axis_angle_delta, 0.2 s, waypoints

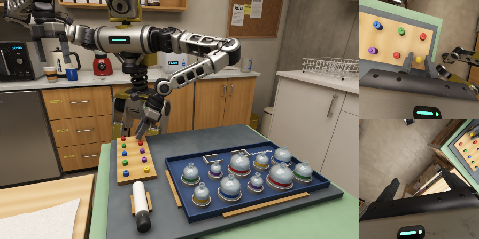R 394 -90 1130, 0 0 -100, 0 100 0, 110. L 351 212 855, 30 -40 -87, -81 -59 -1, 30. Base. Camera 956 593 1207, -87 -30 -38, -33 94 0

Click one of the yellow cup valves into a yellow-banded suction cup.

right position: 0.0 0.0 0.0
left position: 0.0 0.0 -0.2; rotation: -0.85 0.52 0.11 0.2
base: 0.0 0.0 0.0
